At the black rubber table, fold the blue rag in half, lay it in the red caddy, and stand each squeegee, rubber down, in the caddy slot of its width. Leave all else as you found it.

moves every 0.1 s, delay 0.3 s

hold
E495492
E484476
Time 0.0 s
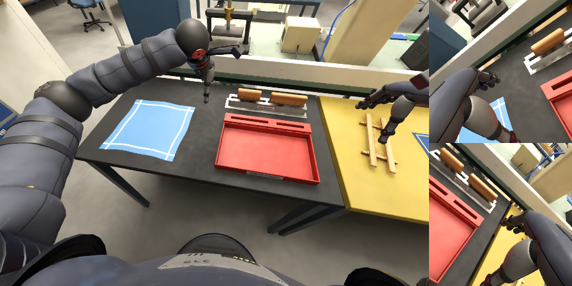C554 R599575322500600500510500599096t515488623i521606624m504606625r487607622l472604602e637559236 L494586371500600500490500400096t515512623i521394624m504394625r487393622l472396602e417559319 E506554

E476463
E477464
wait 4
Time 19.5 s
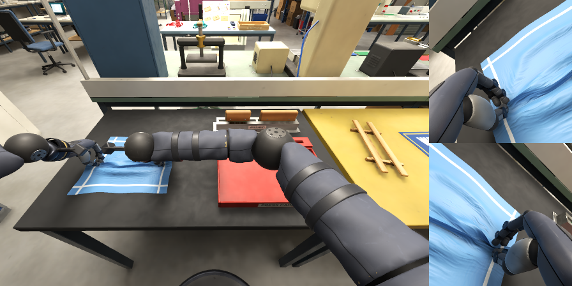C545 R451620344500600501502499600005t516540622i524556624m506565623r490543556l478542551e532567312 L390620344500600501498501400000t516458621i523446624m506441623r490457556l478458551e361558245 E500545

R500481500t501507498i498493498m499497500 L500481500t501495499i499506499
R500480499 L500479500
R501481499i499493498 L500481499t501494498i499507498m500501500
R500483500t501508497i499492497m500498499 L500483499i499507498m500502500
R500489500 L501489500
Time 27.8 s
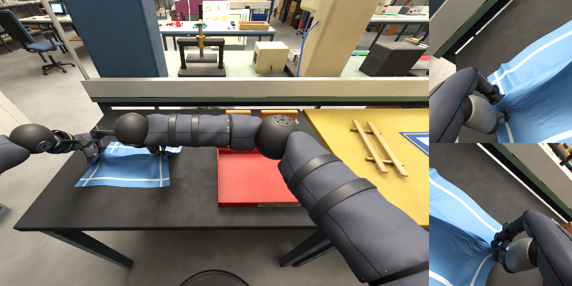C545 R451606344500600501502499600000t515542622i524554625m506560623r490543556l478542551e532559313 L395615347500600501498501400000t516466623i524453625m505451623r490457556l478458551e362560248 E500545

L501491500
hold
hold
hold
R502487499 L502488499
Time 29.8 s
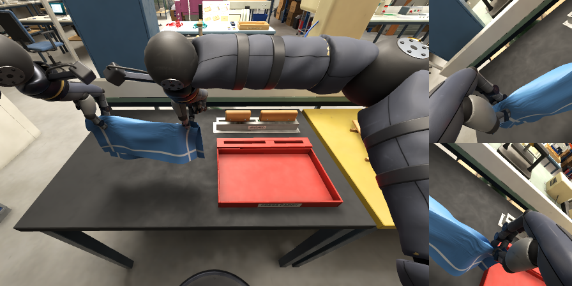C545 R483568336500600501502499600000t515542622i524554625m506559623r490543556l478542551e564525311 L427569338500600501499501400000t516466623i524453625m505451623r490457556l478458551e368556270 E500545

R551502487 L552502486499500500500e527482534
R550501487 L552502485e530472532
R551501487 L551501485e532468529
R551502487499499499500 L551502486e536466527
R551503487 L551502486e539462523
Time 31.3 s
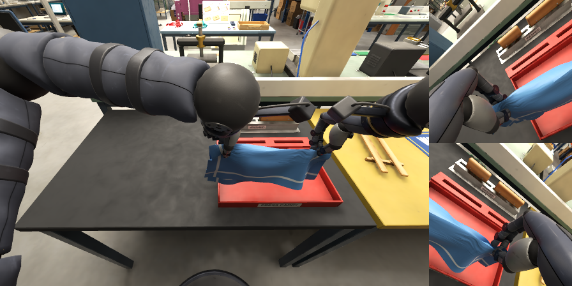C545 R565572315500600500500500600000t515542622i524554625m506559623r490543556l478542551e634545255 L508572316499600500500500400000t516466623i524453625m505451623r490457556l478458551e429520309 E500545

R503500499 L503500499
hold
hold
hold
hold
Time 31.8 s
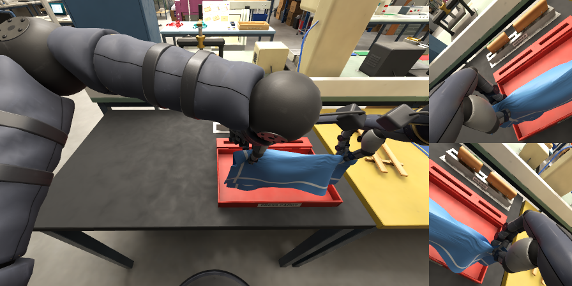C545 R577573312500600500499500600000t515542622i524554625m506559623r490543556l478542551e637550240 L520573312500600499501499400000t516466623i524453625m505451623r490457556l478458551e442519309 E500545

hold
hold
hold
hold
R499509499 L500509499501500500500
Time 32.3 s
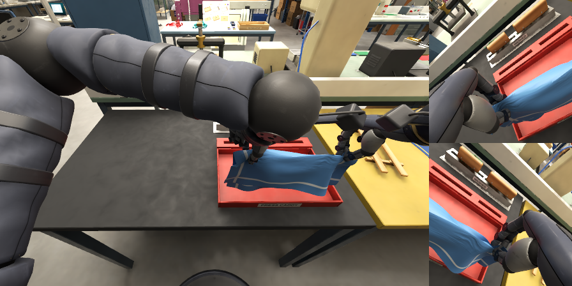C545 R577573312500600500499500600000t515542622i524554625m506559623r490543556l478542551e637550240 L520573312500600499500499400000t516466623i524453625m505451623r490457556l478458551e442519309 E500545

R499519499 L500519499
R499525501 L499525501
R499526505 L499525505
R499525512500501499500 L499524512
R500523518 L499523518
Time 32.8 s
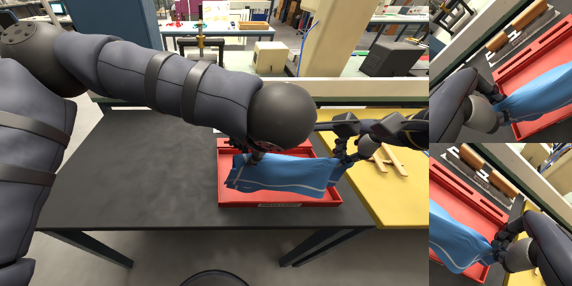C545 R576576312500600500499500600000t515542622i524554625m506559623r490543556l478542551e638551239 L520577312500600500500500400000t516466623i524453625m505451623r490457556l478458551e443521310 E500545

R500522521500500500500 L499523521
R500522521 L500522521
R500522521 L500521521e497511503
R500521521 L500521521e499509502
R500522521 L499521522
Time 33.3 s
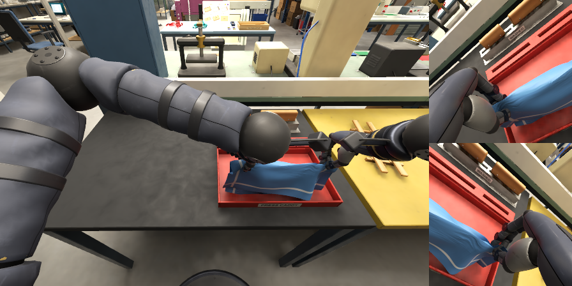C545 R576589319500600500500500600000t515542622i524554625m506559623r490543556l478542551e637552242 L520589319500600500500500400000t516466623i524453625m505451623r490457556l478458551e442529313 E500545

R499522521 L499521522
R499520520 L499521520
R500518518 L500519518
R500517515 L500517516
R500516514 L500516514
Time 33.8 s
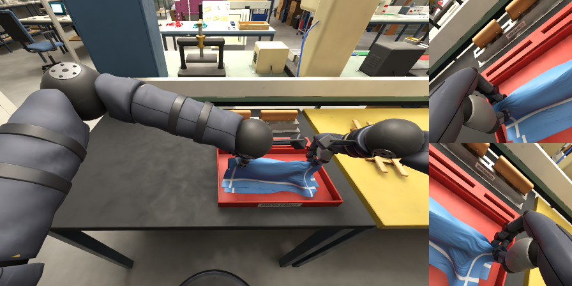C545 R576601330500600500499500600000t515542622i524554625m506559623r490543556l478542551e636553251 L520601330500600500500500400000t516466623i524453625m505451623r490457556l478458551e441535315 E500545

R500517514 L499516514
R500516514 L500516514
R500515513 L500516513
R500513511i498492498 L500513511
R500509506t501500500i499499500m500503501r500499502l501499501 L499508506t500496499i499499500m501495501r500501502l500501501e502501500
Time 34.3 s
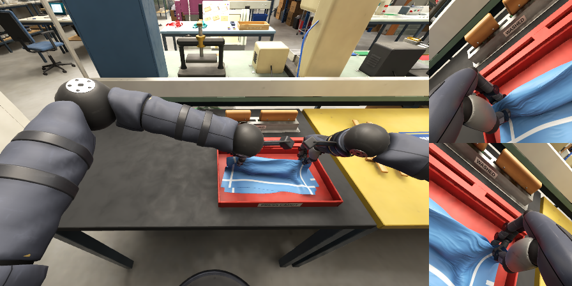C545 R576610339500600500499500600000t515542622i524554625m506559623r490543556l478542551e634555258 L520610339500600500500500400000t516466623i524453625m505451623r490457556l478458551e441542316 E500545

R500504502t500486502i500512501m500511502r500498506l501497503 L500504502t500508500i501484502m501483502r500504504l500501503e502499500
Rt500477502i500517500m501516502l500498505 Lt499516501i502473501m501478502r500502508l501503506
R500499499t500478502i500520500m500514501r500499507l500499504 L500499499t499518501i500477500m500482501r500501507l501502507
Rl500500503 Lt500511501i499486499m500488501r500500505
R500498499r500499503 L500498499i499494499m500494500
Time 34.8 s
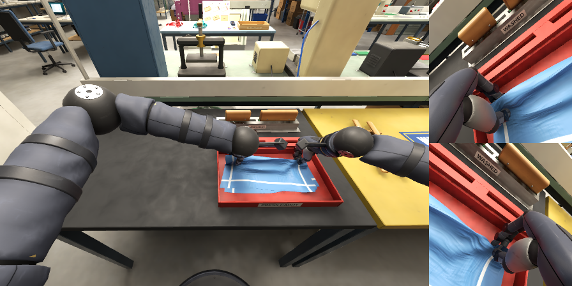C545 R576616344500600500500500600005t515539623i524556626m506563624r490542558l478541552e633557262 L520616344500600500500500400004t516465623i524449625m506445624r490458558l478459552e441545316 E500545

Rr500500502l501500502 L500498499t500501500r500500501l500500501
R500498499r500500501 L500498499i500498500r500500501
R499497499l500500502 L500497499
R499495499l500500501 L499495499
R500490499 L499491498
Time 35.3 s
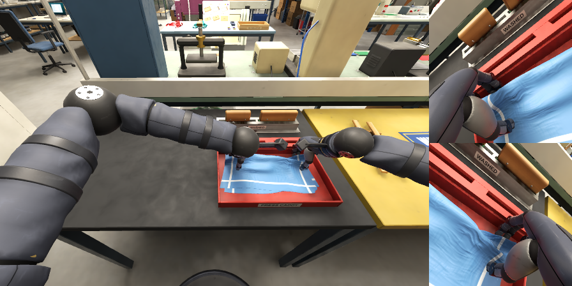C545 R576616343500600500500500600044t515517625i524576626m506577625r490540566l478540557e633557261 L520616343500600500500500400043t515483624i524425625m506424625r490460565l479461559e441545316 E500545

R500486499l501500501 L500487498
R500481498 L500481498
R500479498 L500478499
R500480499 L500480499
R499485500 L500485499
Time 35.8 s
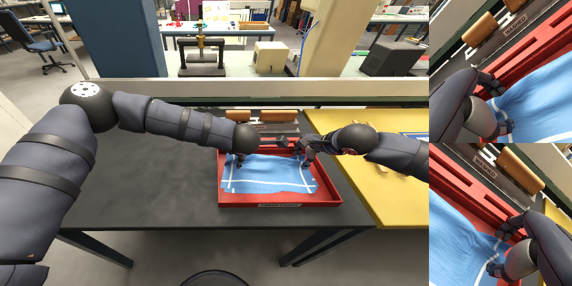C545 R576612343500600500500500600044t515517625i524576626m506577625r490540566l478539559e633556261 L520612343500600500500500400044t515482624i524424625m506424625r490460566l479461559e441543316 E500545

R500492500 L500492500
R500497500
L500500500
hold
R500498500t500498500i500502500m500502500 L500498500t500502500i500498500m500498500
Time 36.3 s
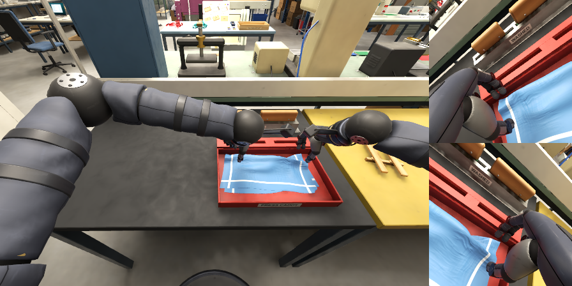C545 R576604342500600500500500600044t515517625i524576626m506577625r490540566l479539560e633554260 L520603342500600500500500400044t515482624i524424625m506424625r490460566l479461559e440539315 E500545

R500489500 L500489498e500490498
R500478501 L499478497t500502500
R499471505 L494471496m500499500
R498471512 L488470497
R496478526e490490523 L478475500
R495486539 L470483503
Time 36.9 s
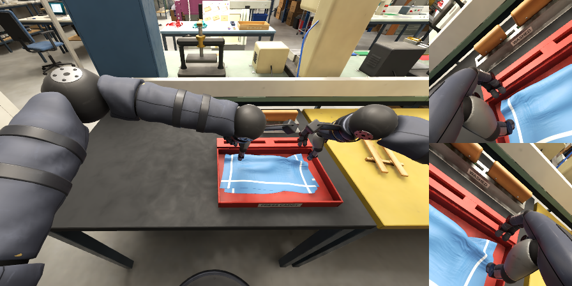C545 R576599342500600500500500600048t515516625i524578626m506579625r490540566l479539560e633553260 L519599342500600500500500400047t515484624i524422625m506422625r490460566l479461559e439535314 E500545

R494493548 L464490505
R493498552 L461493505e463495490
R493500554 L459494505
R494500554 L458494505
R494500553 L458495505
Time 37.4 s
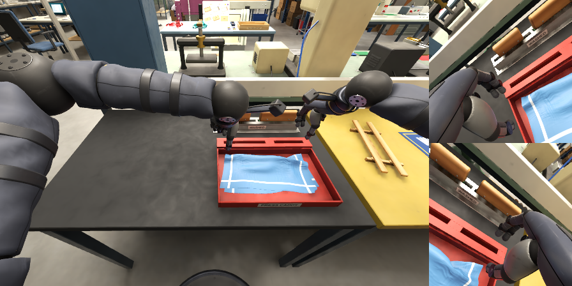C545 R575589358500600500500500600048t515515625i524578626m506579625r490540566l479539560e628549273 L507587342500600500500500400048t515484624i524422625m506422625r490460566l479461559e426530312 E500545

R494501552 L459495506
R495503546 L464495505e469499483
R496505538 L469496504
R498509527 L475496503
R499512517 L480498502
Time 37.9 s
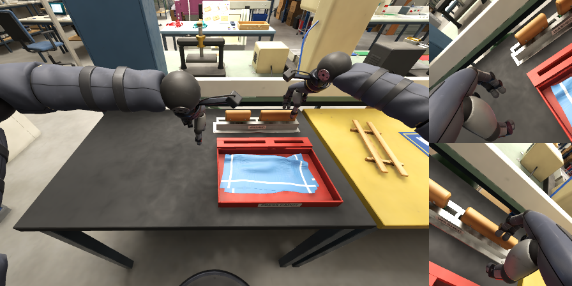C545 R571588386500600499499501600048t515515625i524578626m506579625r490540566l479539560e613549293 L485584345500600500500500400048t515484624i524422625m506422625r490460566l479461559e405530304 E500545

R500509508 L488498501
hold
hold
L501500500
R500501500
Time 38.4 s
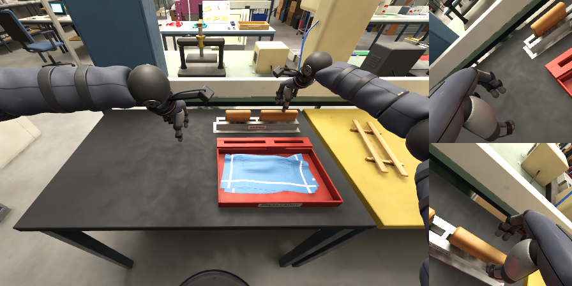C545 R570593399500600499499501600048t515515625i524578626m506579625r490540566l479539560e603551301 L473583346500600500500500400048t515484624i524422625m506422625r490460566l479461559e395531297 E500545

R500507501
R500513501500501501500
R501518501
R501520500t500505500i500495500m500496500
R500521500t500506500i500494500m500495500
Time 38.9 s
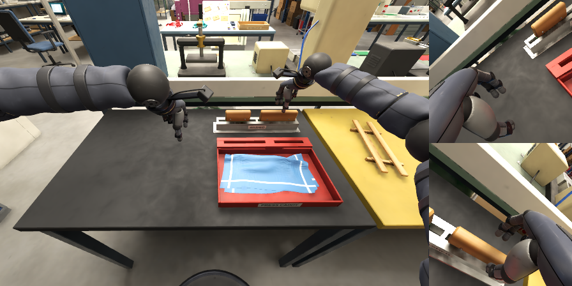C545 R570594399500600500500500600048t515515625i524578626m506579625r490540566l479539560e603551301 L473583346500600500500500400048t515484624i524422625m506422625r490460566l479461559e395531298 E500545

R500518500i500494500m500495500
R500510500t500505500i500494500m500495500
R500503499t500505500i500494500m500495500
Rt500505500i500494500m500495500
Rt500505500i500494500m500495500
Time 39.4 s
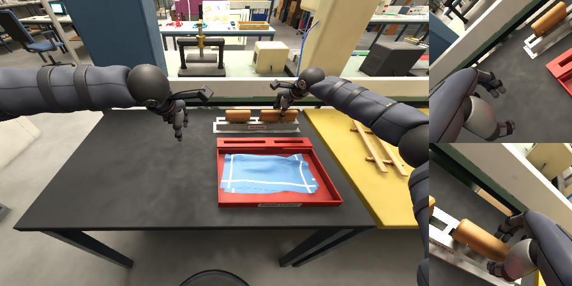C545 R570604400499600500500500600038t515520625i524572626m506574625r490540566l479539560e603556301 L473583346500600500500500400048t515484624i524422625m506422625r490460566l479461559e395531298 E500545

Rt500505500i500493500m500495500
Rt500506500i500499500m500495500
Rt500506499m500495500
Rt500502499i500498499m500499500
R500500500t500506498i499492498m500498499r500500499l500500499
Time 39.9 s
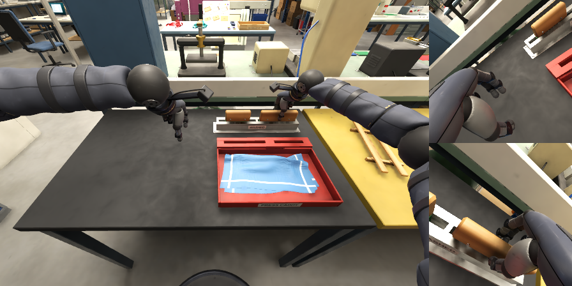C545 R570605399499600500500500600023t515527625i524564626m506566625r490540566l479539560e603556301 L473583346500600500500500400048t515484624i524422625m506422625r490460566l479461559e395531298 E500545

Rt501511497i499490498m500495498r500500497l500500497
R500498500t501515496i499490497m500493497
R500489500r500500497l501500497
R500478500m500495498r500500497l501501498
R499468499l501501498
R498467496r500500497l500500498
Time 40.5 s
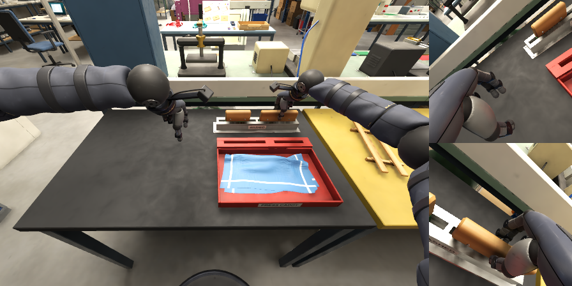C545 R570605400499600500500500600020t515529625i524563626m506564625r490540564l479540557e603556301 L473583346500600500500500400048t515484624i524422625m506422625r490460566l479461559e395531297 E500545

R495474485e510486492
R491484473i498492498r500501497l500500498e517490487
R482493467e517494486
R473497468e511496490
R461500475t502515496r500501498l500501498
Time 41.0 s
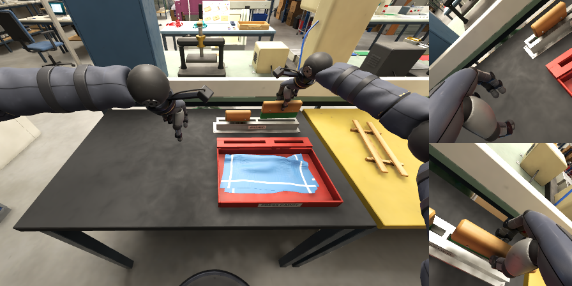C545 R569592397499600500501500600019t515529625i524562626m506564625r490540560l479540554e604550300 L473583346500600500500500400048t515484624i524422625m506422625r490460566l479461559e395531297 E500545

R454501482499499499500
R450501487
R451501487t503514496r499501499
R455501482
R460502476
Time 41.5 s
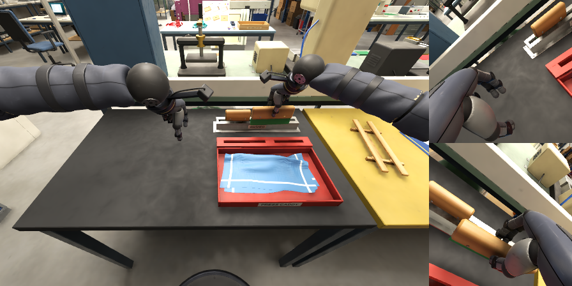C545 R553589383500600500500500600019t515529625i524563626m506564625r490542557l478541551e607547298 L473582346500600500500500400048t515484624i524422625m506422625r490460566l479461559e395531297 E500545

R472503471
R483504469
R492507475
R497509483
R500507492
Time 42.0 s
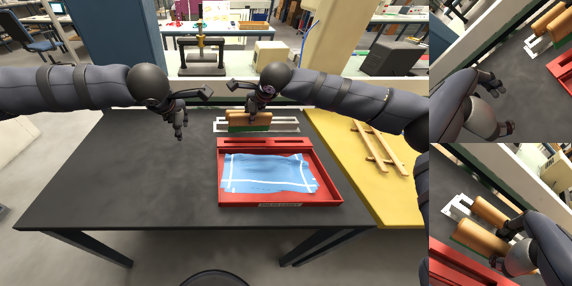C545 R531591372500600500500500600019t516529625i524563626m506564625r490542556l478541551e600546303 L473582346500600500500500400048t515484624i524422625m506422625r490460566l479461559e395531297 E500545

hold
hold
hold
hold
R499500501500500502500
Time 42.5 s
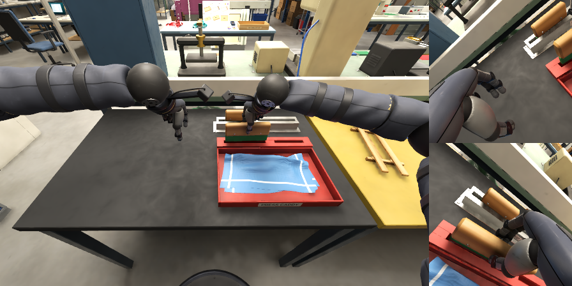C545 R529594364500600500500500600019t516529625i524563626m506564625r490542556l478541551e601548302 L473582346500600500500500400048t515484624i524422625m506422625r490460566l479461559e395531297 E500545

R499502501500500503500
R500505500
R500506500500500501500
R500507500
R500508500
R500510499
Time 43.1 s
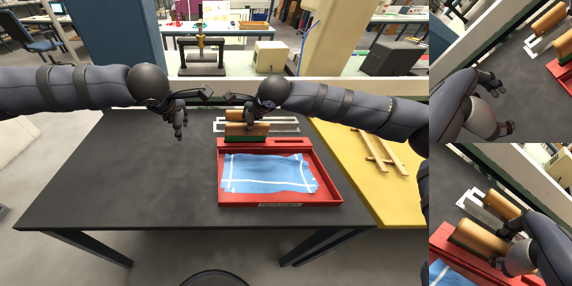C545 R529595365497600500500500600019t516529625i524563626m506564625r490542556l478541551e602549302 L473582346500600500500500400048t515484624i524422625m506422625r490460566l479461559e395531297 E500545

R500512499
R500513500
R500512500
R500507500
hold
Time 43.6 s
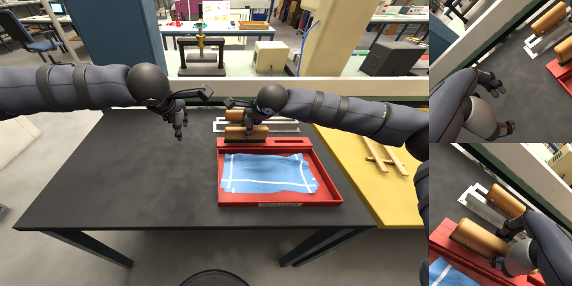C545 R529601365497600500500500600019t516529625i524563626m506564625r490542556l478541551e602551302 L473582346500600500500500400048t515484624i524422625m506422625r490460566l479461559e395531297 E500545

hold
Rt501511497i499493498m500496498
R500496500t500504499i500498499m500499499
R500486500t500499500i500501500m500501500
R500475500t500498500i500502500m500502500
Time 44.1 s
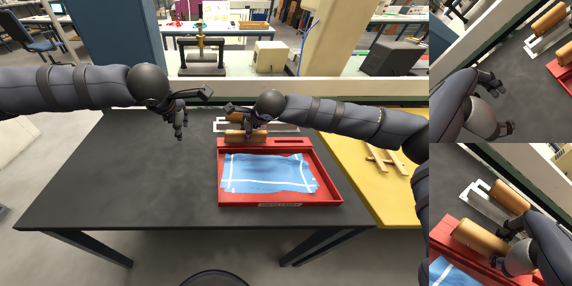C545 R529604365497600499500500600019t516529625i524563626m506564625r490542556l478541551e602553302 L473582346500600500500500400048t515484624i524422625m506422625r490460566l479461559e395531297 E500545

R499468503t500497500i500503500m500503500
R499468509t500496500i500504500m500504500
R497476524500500499500t500489500i500513500m500511501r500500503l500500503
R496486539i500512499m500511500r500499504l500499503
R494495549500500499500r500500505l501498506
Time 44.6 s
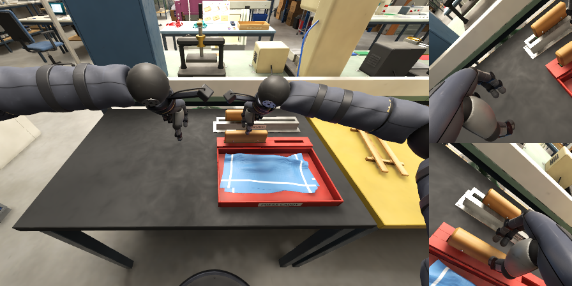C545 R529593366497600500500500600025t515526625i524566626m506567625r490542556l478541551e602549302 L473582346500600500500500400048t515484624i524422625m506422625r490460566l479461559e395531298 E500545

R494499552501500498500r500500504
R495502547r500500504l500500503
R496505538501500499500r500500502l500500502
R497510527r500500502l500500502
R498512518
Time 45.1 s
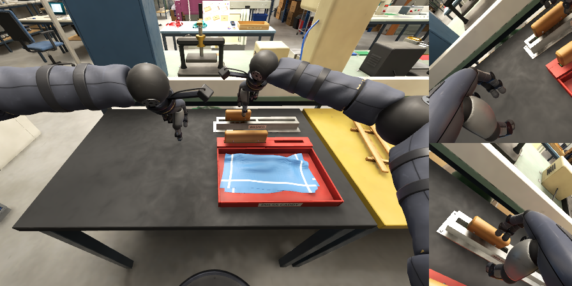C545 R526588388499600500500500600047t515516625i524578625m506578625r490542562l479539557e589546309 L473582346500600500500500400048t515484624i524422625m506422625r490460566l479461559e395531297 E500545

R500509509r500499501
Rr500499501
hold
Rr500499501
R499501500
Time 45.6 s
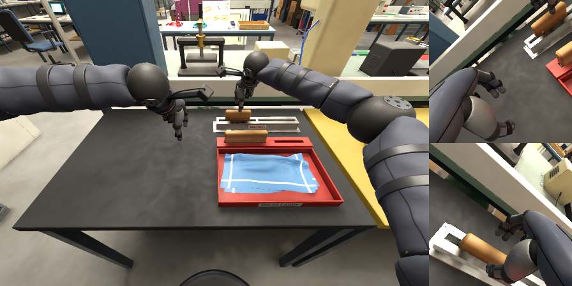C545 R525592399500600500500500600048t515515625i524579625m506578625r490541565l478539559e578548313 L473582346500600500500500400048t515484624i524422625m506422625r490460566l479461559e395531297 E500545

R499507501
R498513502
R499518501
R499521500t500505500i500496500m500496500
R500521500i500495500m500495500
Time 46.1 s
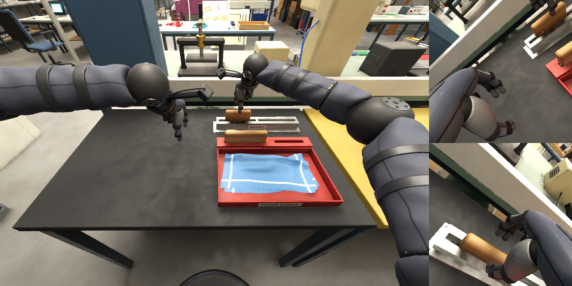C545 R525594399500600500500500600048t515515625i524579625m506578625r490540566l478539559e578549313 L473582346500600500500500400048t515484624i524422625m506422625r490460566l479461559e395531298 E500545

R501517500t500505500
R500510500t500505499i500496500m500495500
Ri500496500m500495500
Rt500504500i500496500m500495500
Ri500496500m500495500
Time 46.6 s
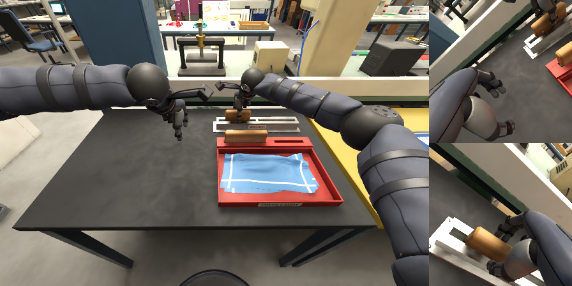C545 R525604399500600500500500600038t515520625i524574625m506573625r490540566l478539559e578554313 L473582346500600500500500400048t515484624i524422625m506422625r490460566l479461559e395531297 E500545

Rt500503500i500496500m500495500
Rt500504500i500496500m500495500
Rt499504500i500496500m500495500
Rt499504500i500496500m500501500
Rt500499500i500496500
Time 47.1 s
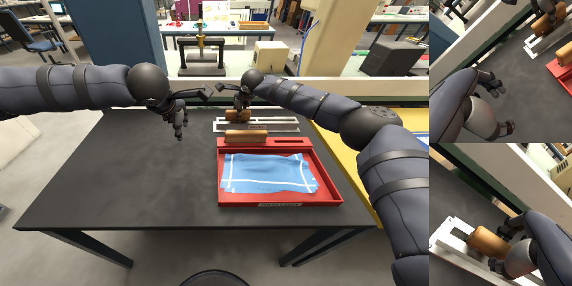C545 R525604399500600500500500600026t516525624i524568625m506566625r490540566l478539559e578554313 L473582346500600500500500400048t515484624i524422625m506422625r490460566l479461559e395531297 E500545

Rt500499500i500496500
Rt500505499i499499500m500496499
Rt501511498i499497499m500493499r500501498l501500498
Rt501514497i499495498m500492498r500500497
Ri499494498r500500497l501501497
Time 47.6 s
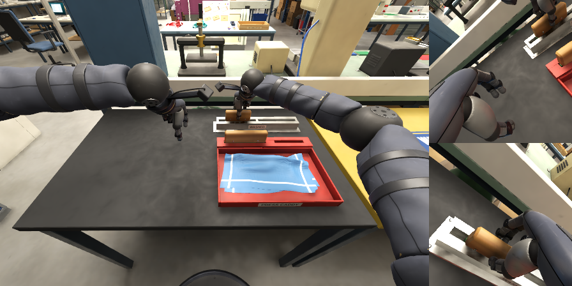C545 R525604399500600500500500600023t515526625i524563626m506566625r490540566l478539559e578554313 L473582346500600500500500400048t515484624i524422625m506422625r490460566l479461559e395531297 E500545

Rt501513496i499493498m499493497r500500497
Rr500500497l501500498
Rr500500497l500500498
R501498500
R501488500t501513497r500501497l500500498
R500476499
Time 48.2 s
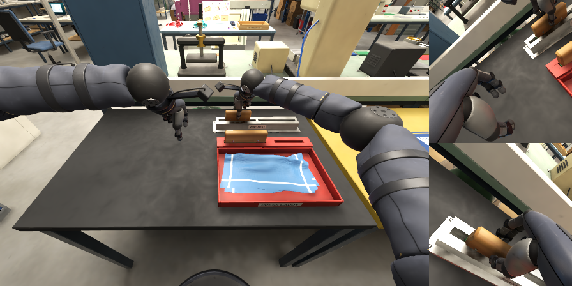C545 R525604399500600500500500600019t515529624i524563625m506563625r490540561l479540555e578554313 L473582346500600500500500400048t515484624i524422625m506422625r490460566l479461559e395531297 E500545

R499468498r500501497l500501498
R501467495
R507475483
R514486470i499494498r500501499l500501499
R526495466
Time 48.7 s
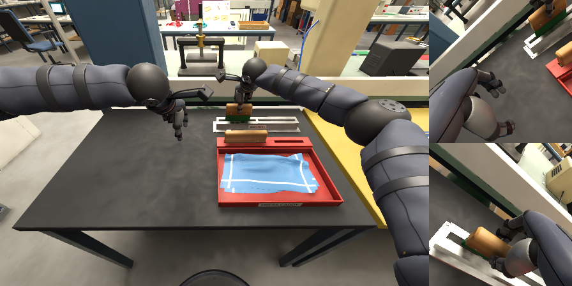C545 R525594399500600500500500600019t515529624i524563625m506563625r490541557l478541552e578550313 L473582346500600500500500400048t515484624i524422625m506422625r490460566l479461559e395531297 E500545

R535498469
R545501478
R550502485
R553502489
R553501489
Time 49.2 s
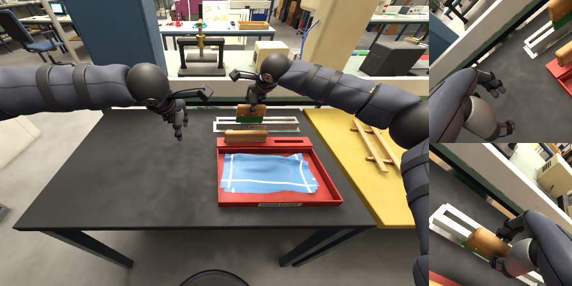C545 R537589385500600501500499600019t515529624i524563625m506563625r490542556l478542551e594547306 L473582346500600500500500400048t515484624i524422625m506422625r490460566l479461559e395531298 E500545

R550501485
R545501479
R534502472499500499500
R522503468
R511507473e517500477
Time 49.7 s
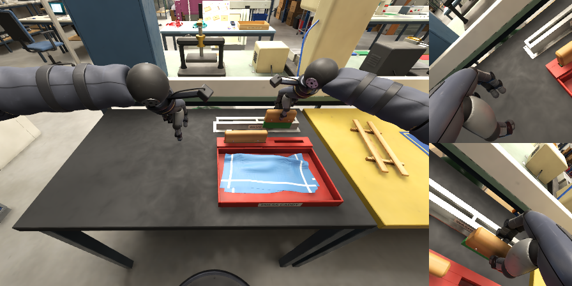C545 R564590377500600500500500600019t515529624i524563625m506563625r490542556l478542551e614549292 L473582346500600500500500400048t515484624i524422625m506422625r490460566l479461559e395531297 E500545

R505510482
R501508492
hold
R499499500
Rt500513496r499501499
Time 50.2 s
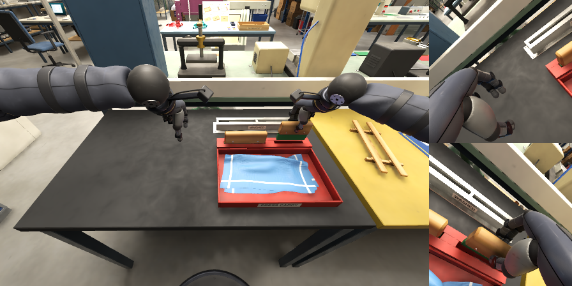C545 R573594365501600500500500600019t515529624i524563625m506563625r490542556l478542551e624550279 L473583346500600500500500400048t515484624i524422625m506422625r490460566l479461559e395531298 E500545

hold
hold
R500502501499498501500
R499505502499497501500
R499508501
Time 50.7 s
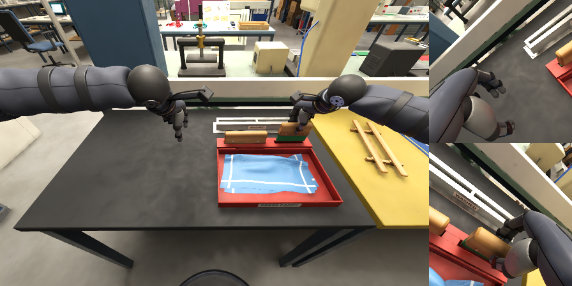C545 R573595365501600500500500600019t514529624i524563625m506563625r490543556l478542551e625551278 L473583346500600500500500400048t515484624i524422625m506422625r490460566l479461559e395531298 E500545

R499509500
R500511500
R500513500
R500515500
R500515500
